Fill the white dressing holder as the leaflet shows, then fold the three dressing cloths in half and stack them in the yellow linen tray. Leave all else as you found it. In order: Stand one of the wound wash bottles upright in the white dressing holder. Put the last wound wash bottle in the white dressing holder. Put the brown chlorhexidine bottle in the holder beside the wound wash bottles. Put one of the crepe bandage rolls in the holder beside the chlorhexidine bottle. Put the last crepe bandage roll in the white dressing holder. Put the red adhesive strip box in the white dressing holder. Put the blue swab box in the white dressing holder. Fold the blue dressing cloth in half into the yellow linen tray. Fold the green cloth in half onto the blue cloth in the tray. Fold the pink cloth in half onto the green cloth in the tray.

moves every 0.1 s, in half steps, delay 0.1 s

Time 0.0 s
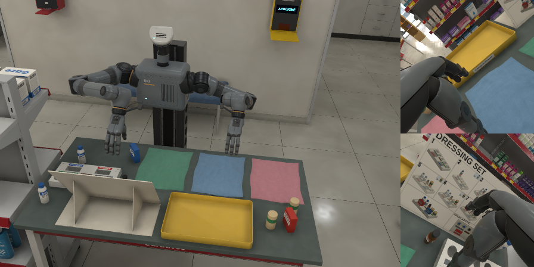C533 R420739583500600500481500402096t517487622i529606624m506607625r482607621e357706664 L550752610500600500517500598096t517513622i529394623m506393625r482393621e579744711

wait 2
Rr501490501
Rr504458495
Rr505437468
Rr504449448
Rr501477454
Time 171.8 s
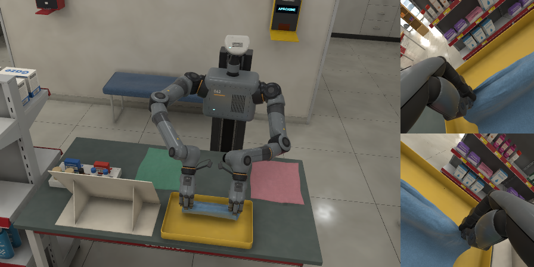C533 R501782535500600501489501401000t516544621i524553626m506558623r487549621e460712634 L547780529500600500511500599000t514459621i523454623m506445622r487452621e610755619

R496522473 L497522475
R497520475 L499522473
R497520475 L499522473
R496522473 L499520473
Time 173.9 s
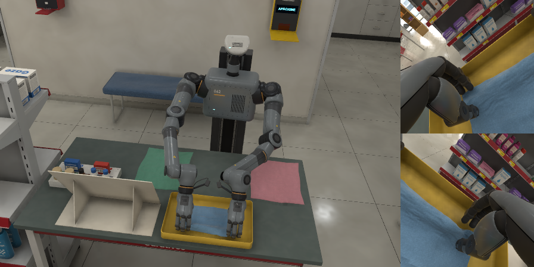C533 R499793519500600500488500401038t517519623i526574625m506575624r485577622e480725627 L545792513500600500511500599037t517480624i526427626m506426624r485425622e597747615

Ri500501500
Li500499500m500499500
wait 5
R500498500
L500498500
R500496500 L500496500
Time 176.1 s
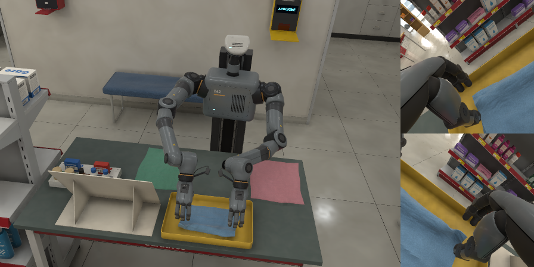C533 R498780523500600500488500401047t517515623i526578624m506579625r485578621e469716629 L546779518500600500511500599047t517485624i526421625m506421624r485422621e604747614

R498488509 L502488507
R499492504 L501492506
hold
R502498501
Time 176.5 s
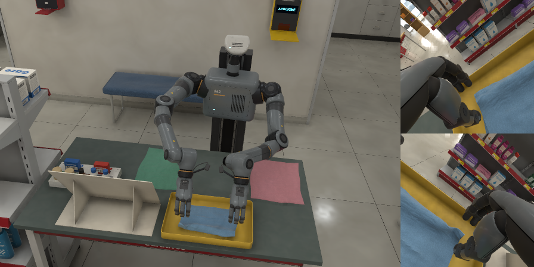C533 R498777525500600500488500401047t517515623i526578624m506579625r485578621e466714630 L547776519500600500511500599047t517485624i526421625m506421624r485422621e605748614

hold
hold
R502508504 L499506504
R502516510 L498516506
R501526514 L497526510
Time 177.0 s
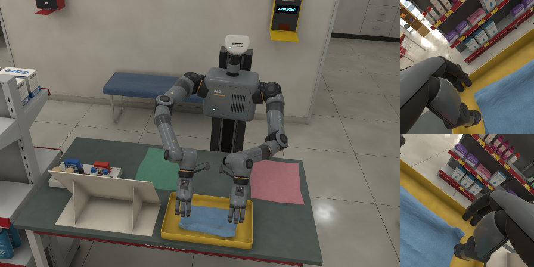C533 R498778526500600500488500401047t517515623i526578624m506579625r485578621e466714630 L547777520500600500511500599047t517485624i526421625m506421624r485422621e605748614

R502534517498498499500 L494534513
R502538520 L493538515
R504536521 L493538515502500501500
R503536518 L494536513
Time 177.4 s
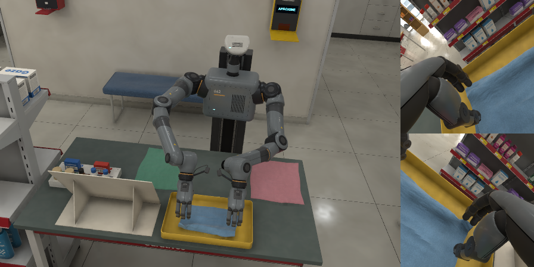C533 R499785530500600499489500401047t517515623i526578624m506579625r485578621e463716632 L545784523500600500511500599047t517485624i526421625m506421624r485422621e606752616

R503536515 L495536512
R502530510 L498532509
R502524504 L501522506
R500512503 L500512503
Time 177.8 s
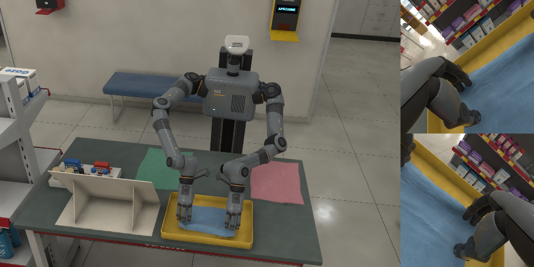C533 R499792533500600500489500401047t517515623i526578624m506579625r485578621e462718633 L545791525500600500511500599047t517485624i526421625m506421624r485422621e606755619

L502504501
hold
R500500500
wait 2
L500500500
R500502500 L500502500
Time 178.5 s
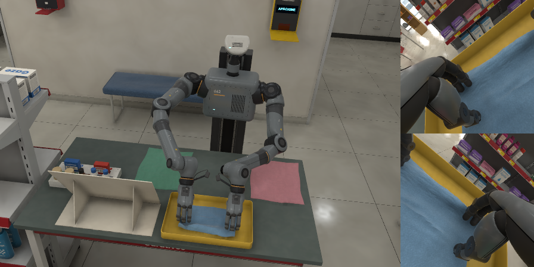C533 R499793533500600500489500401047t517515623i526578624m506579625r485578621e462719633 L545792525500600500511500599047t517485624i526421625m506421624r485422621e606756619

hold
hold
L500502500
R502502501
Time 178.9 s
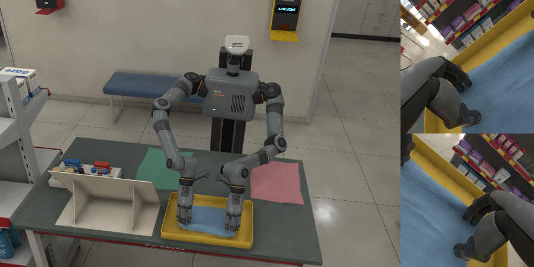C533 R499794533500600500489500401047t517515623i526578624m506579625r485578621e463719633 L545793525500600500511500599047t517485624i526421625m506421624r485422621e606756619

L500502500
R500502500
L500502500
R500502500
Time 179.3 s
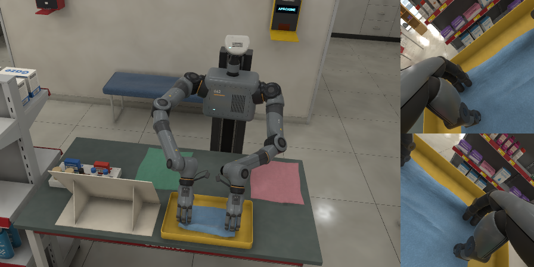C533 R499794533500600500489500401047t517515623i526578624m506579625r485578621e463719632 L545793525500600500511500599047t517485624i526421625m506421624r485422621e606756619

hold
L499502502
R500500500
R500502500 L500502500
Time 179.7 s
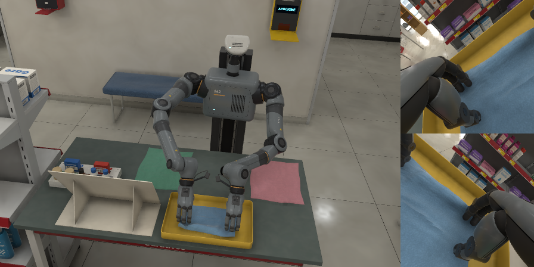C533 R499795533500600500489500401047t517515623i526578624m506579625r485578621e463719632 L545794525500600500511500599047t517485624i526421625m506421624r485422621e606756619

hold
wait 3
R500500500 L502500501
L502502501
R500502500
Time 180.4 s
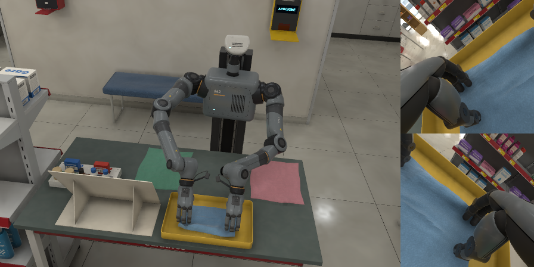C533 R499795533500600500489500401047t517515623i526578624m506579625r485578621e463719632 L545794525500600500511500599047t517485624i526421625m506421624r485422621e606756619

L500502500
R500502500 L500504500
hold
R500502500
hold
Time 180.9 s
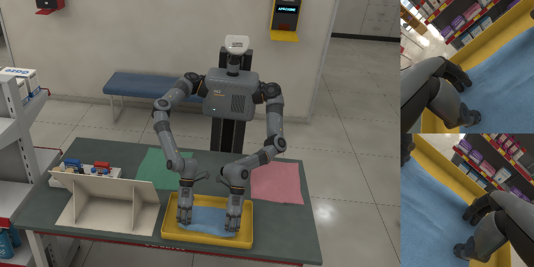C533 R499795533500600500489500401047t517515623i526578624m506579625r485578621e463720632 L545794525500600500511500599047t517485624i526421625m506422624r485422621e606756619

R500502500
Lm500500501
R500502500
R500502500 L501502498
R500502497 L501502496
L501502493
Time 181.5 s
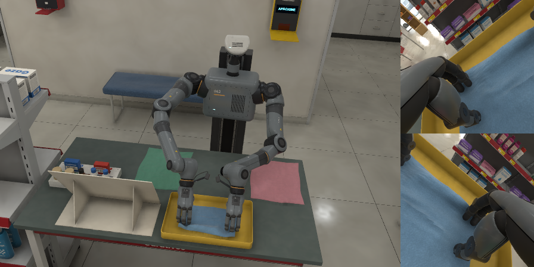C533 R499796533500600500489500401047t517515623i526578624m506579624r485578621e463720632 L545794525500600500511500599047t517485624i526421625m506422625r485422621e606756619

R501502496 L502502491500500500500
R501502496 L502502491m500498500
R499502494 L502502491
L501502493
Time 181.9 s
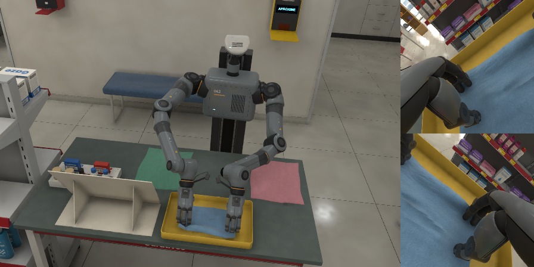C533 R499796532500600500489500401047t517515623i526578624m506578624r485578621e464720632 L545794523500600500511500599047t517485624i526421625m506423625r485422621e605755619

R501502496 L501500493m500498501
R501502496 L500500490
R499502494 L500502490m500498501
hold
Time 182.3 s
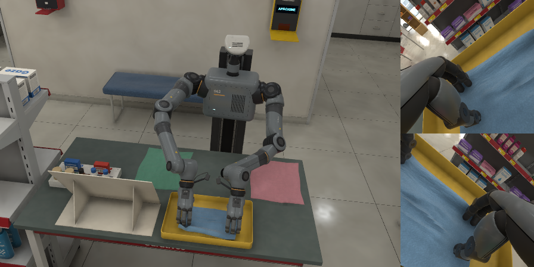C533 R499796531500600500489500401047t517515623i526578624m506578624r485578621e465721632 L545794522500600500511500599047t517485624i526421625m506422625r485422621e604754618

Rt500500501 L501502498m500498500
L501502498
hold
Rm500501501
hold
R498502499m500500501 L500498500
R500500497t499499499m500500499 L500494500
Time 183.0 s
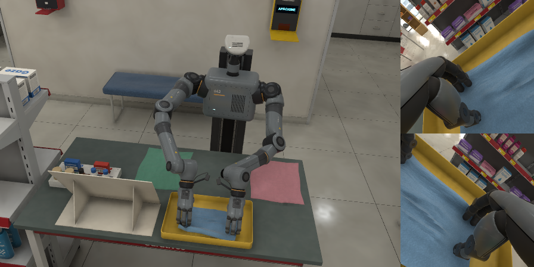C533 R499796531500600500489500401046t517515624i526578624m506579625r485578621e465721631 L545794521500600500511500599047t517485624i526421625m506421624r485422621e603754618

R500498497 L501486498
R499496494 L498480499m500501500
R498494490 L502480501500504500500
R500494487 L506480505500508500500
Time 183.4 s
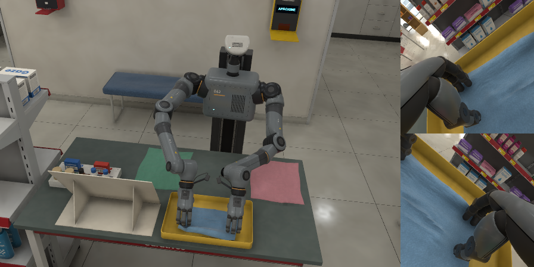C533 R499795530500600500489500401047t516515623i526578624m506578624r485578621e466721631 L545792521500600500511500599048t517485624i526421625m506420625r485422621e604753617

R500498484t501501500 L511482506500510500500
R501500483 L512484505500510500500
R497498482 L511484506500510500500
R497498482 L511482506500512500500
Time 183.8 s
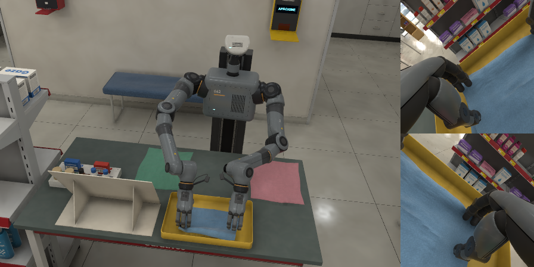C533 R499795527500600500489500401047t517515623i526578624m506578624r485578621e469722630 L547788522500600500518500598048t517485624i526421625m506421625r485422621e607753617

R497496485 L511484506500512500500
R499492492 L511488506500510500500
R497484497 L508492506500508500500
R497480500 L506494505500508500500
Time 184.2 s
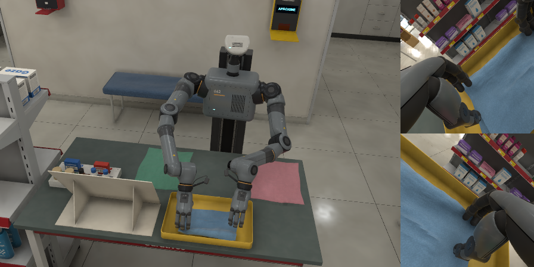C533 R498794523500600500489500401047t517515623i526578624m506578624r485578621e472723629 L550785523500600500526500597048t517485624i526421625m506421625r485422621e611753618

R496478502 L506494505500510500500
R496478502 L506496505500510500500
R496480502 L506496505500510500500
R496480502 L505496507500508500500
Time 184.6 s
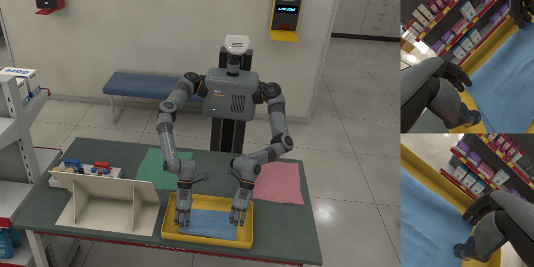C533 R497789524500600500489500401047t517515623i526578624m506578624r485578621e470721629 L551784524500600500533500595048t517485624i526421625m506421625r485422621e614754618

R496480505 L506496505500508500500
R496478505 L506496505500510500500
R496478502 L506496505500510500500
R497480500 L506496505500508500500
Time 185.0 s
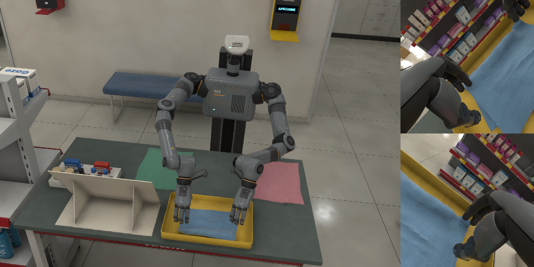C533 R497785524500600500489500401047t517515623i526578624m506578624r485578621e468718630 L552783525500600500539500592048t517485624i526421625m506421625r485422621e616754619

R497484503 L506496505500506500500
R497488503 L505496504500504500500
hold
R500498500 L500500500
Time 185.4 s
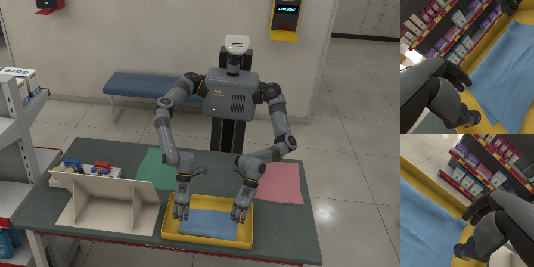C533 R496781525500600500489500401047t517515623i526578624m506578624r485578621e467717630 L553782526500600500544500590048t517485624i526421625m506421625r485422621e618754619

hold
L500500500500502500500
hold
hold
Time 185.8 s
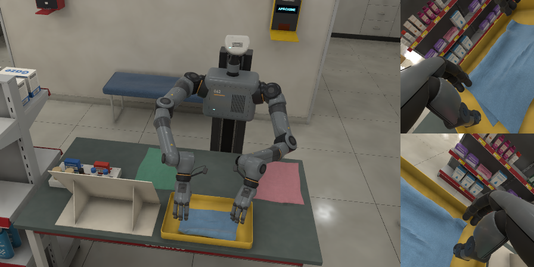C533 R496781524500600500489500401047t517515623i526578624m506578624r485578621e467716630 L553782526500600500545500589048t517485624i526421625m506421625r485422621e618754619

hold
Lt500502501i500497501m500504498
Lt500510501i501488502m500517490r501511496
Lt500520500i502482501m500531472r502530480
Lt501523498i502480499m500527462r502535460
Lt500518497i501485497m500516463r501523456
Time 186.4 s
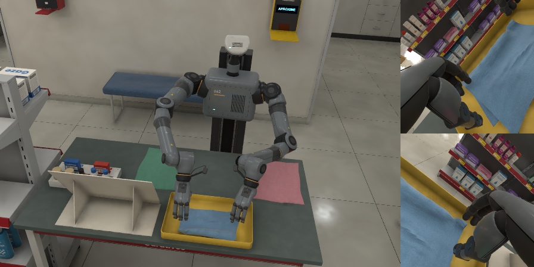C533 R496781524500600500489500401047t517515623i526578624m506578624r485578621e467716630 L553782526500600500545500589054t516495625i528409627m506440613r486436615e618754619

Lr500509470
Lt500504499r500502488
Lm500501497r500501494
Lr500500496
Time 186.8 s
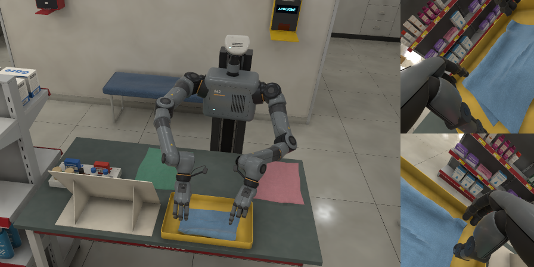C533 R496781524500600500489500401047t517515623i526578624m506578624r485578621e467716630 L553782526500600500545500589071t517513622i529395624m506456576r487460571e618754619

L500500500t500495501i499509501
L498504499500498500500t500490502i499515501
L498508499500496500500t500486502i499514501
L497512497499494502500t500488501i499512500
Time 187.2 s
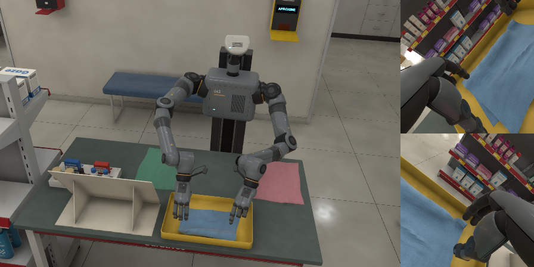C533 R496781524500600500489500401047t517515623i526578624m506578624r485578621e467716630 L553782526500600500544500590063t517509623i528404625m506457575r487460567e618754619

L498516496499494502500i499505500
L498520496497494500500i500504500
L497524497497494500500t500497498i500503500
L497526497t500502500i500503500
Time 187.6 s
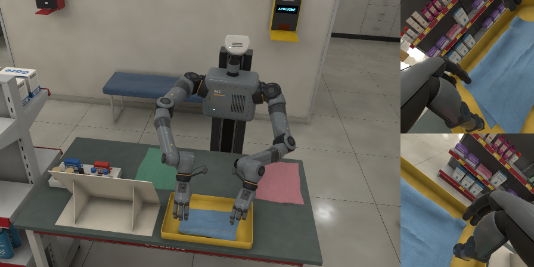C533 R496781524500600500489500401047t517515623i526578624m506578624r485578621e467716630 L553786525499600499540502592045t517497624i527414625m506457575r487460567e617755620

L498524499500498500500t500490500i499514499m500500498r500499498
L501518498500498500500t500497500i500501500m500499500r500500499
L500516500t500498499i500497500
L500512500i501495500m500500501r500500501
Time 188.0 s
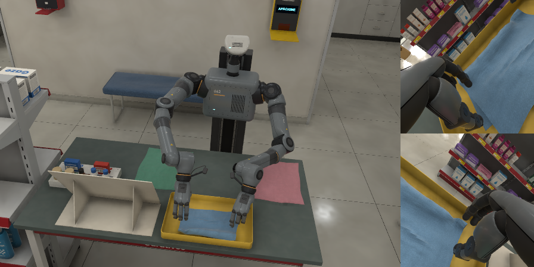C533 R496781524500600500489500401047t517515623i526578624m506578624r485578621e467716630 L552791524499600498538502592035t517491624i526424625m506456574r487460566e616757621

L500506500t500499500i500497500
Li500499500
hold
hold
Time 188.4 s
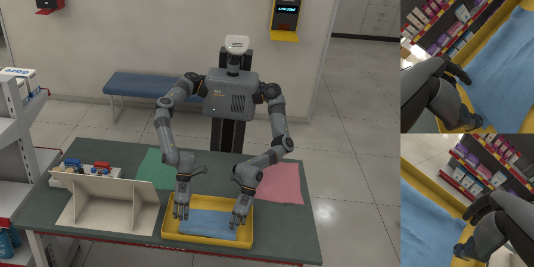C533 R496781524500600500489500401047t517515623i526578624m506578624r485578621e467716630 L552793524499600498538502593038t517491624i527417625m506456575r487460567e615757621

hold
L500504500
L498508499
L497510500
L498510499
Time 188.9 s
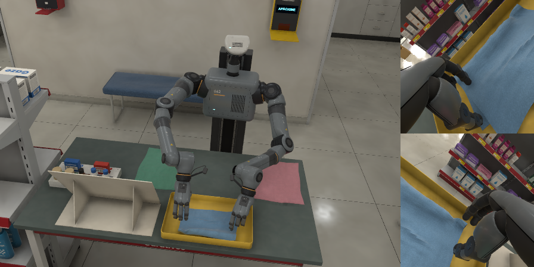C533 R496781524500600500489500401047t517515623i526578624m506578624r485578621e467716630 L552794524499600498538502593038t517491624i527417625m506456575r487460567e615757621

L500508500
L502506501
hold
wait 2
Lt500499500
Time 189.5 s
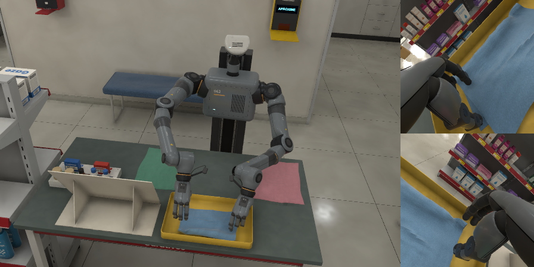C533 R496781525500600500489500401047t517515623i526578624m506578624r485578621e467716630 L552795524499600498538502593038t517491624i527417625m506456575r487460567e614757621

hold
hold
L500504500
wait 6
L503506500503500500500
hold
L501506498501500498500
hold
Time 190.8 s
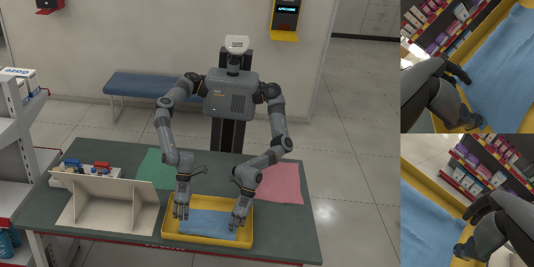C533 R496781525500600500489500401047t517515623i526578624m506578624r485578621e467716630 L552795524499600500538501592038t517491624i527417625m506456575r487460567e614757621

L502504501
hold
L503506500
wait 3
L501506498501498498500t501506499i501494500
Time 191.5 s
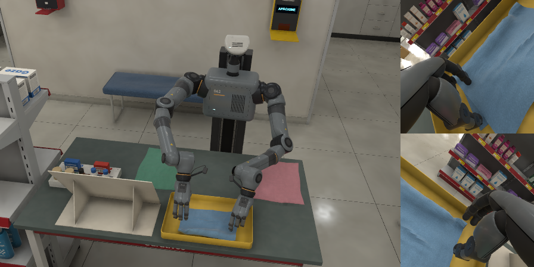C533 R496781525500600500489500401047t517515623i526578624m506578624r485578621e467716630 L552795524500600499538501592037t517490624i527417625m506456575r487460567e614757621

L503506497500492500500t500511499i501489500
L502506494500490500500t500512500i501487500
L504506493500490500500t500506500i501490499
L504504493500488500500t500503500
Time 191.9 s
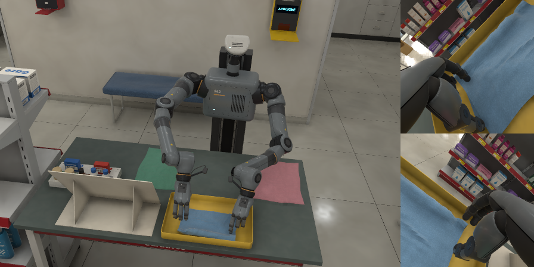C533 R496781525500600500489500401047t517515623i526578624m506578624r485578621e467716630 L552795523500600499534501594052t517500623i528406625m506456575r487460567e613757621

L504504495500488500500t500499500i500498500
L503506497500490500500t500490501i499509501m500500499r500500499
Lt501483501i499517502m500500497r500500497
L501504498t501479501i499521501
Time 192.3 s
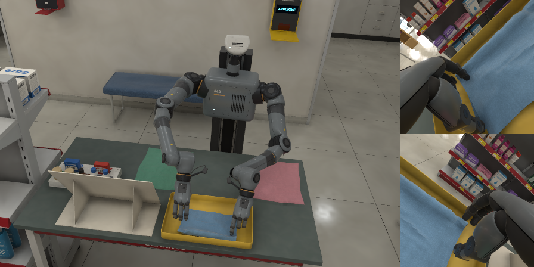C533 R496781525500600500489500401047t517515623i526578624m506578624r485578621e467716630 L552795522499600499526501596050t517498624i528407625m506456574r487460566e612757620

Lt501486500i499513500m500500497r500500497
Lt500494499m500500497r500500497
Lt500493498i500508498m500500497r500500497
Lt500495499i500505499m500500497r500500497
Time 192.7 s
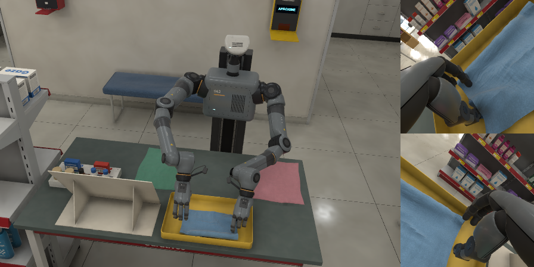C533 R496781525500600500489500401047t517515623i526578624m506578624r485578621e467716630 L552794522499600498526502597026t517482624i526422626m506456570r487459562e612757620

Lt500497500m500500497r500500497
Lr500499499
Lm500500501r500499501
Lr500500502
Lm500500503r500500503
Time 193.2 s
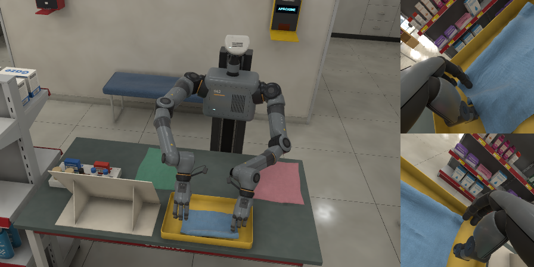C533 R496781525500600500489500401047t517515623i526578624m506578624r485578621e467716630 L552795522499600498526502597020t517478623i526426625m506456568r487459560e612757620

Lm500500503
Lr500500502
Lm500500502r500501502
Lt499501500
Lm500500501
Lm500500501r500500501
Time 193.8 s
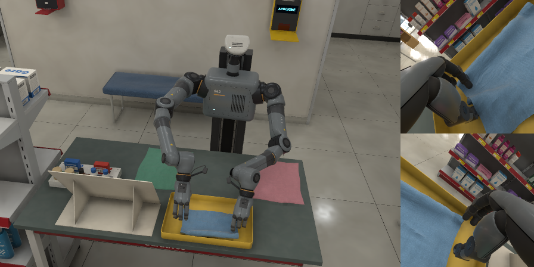C533 R496781525500600500489500401047t517515623i526578624m506578624r485578621e467716630 L552795522499600498526502597021t517478623i526426625m506456572r487460564e612757620

L502506501500500500500
L502506501497500500500m500500501
hold
hold
L503506500
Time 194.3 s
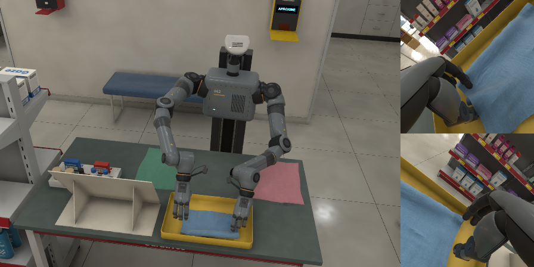C533 R496781525500600500489500401047t517515623i526578624m506578624r485578621e467716630 L552795522499600497526503596020t517478623i526427625m506456573r487460565e612758621

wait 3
Lt499511500
Lt497521501
Lt496526499
Lt497523498
Lt497520496
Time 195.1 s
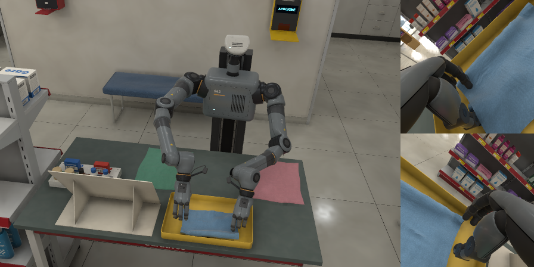C533 R496781525500600500489500401047t517515623i526578624m506578624r485578621e467716630 L552794522499600497526503596037t514495624i526427625m506456573r487460565e612758621

Lt499507499
Lt500498501
Lt501493502
hold
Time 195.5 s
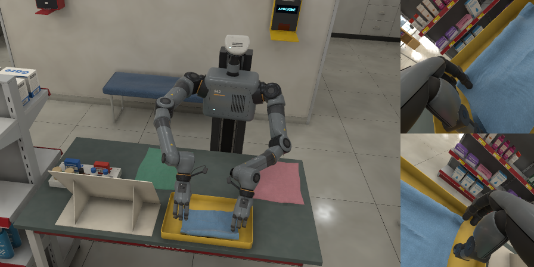C533 R496781525500600500489500401047t517515623i526578624m506578624r485578621e467716630 L552795522499600497526503596052t512510622i526427625m506456573r487460565e612758621

Lt501496501
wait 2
Li501487500
hold
Li501486500
